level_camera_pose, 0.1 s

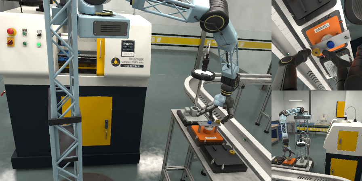R 579 689 1169, 0 100 1, -94 -1 35, 36, tips 0 -30 176, 30 125 157, 0 29 178, -30 122 159. Base. Camera 799, 4 42 91, 100 -9 0
R645672542500600501406499535036t500500500i500500500m500500500r500500500 B500500500

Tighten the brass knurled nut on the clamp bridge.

R645672542500600501407499536036r500503498
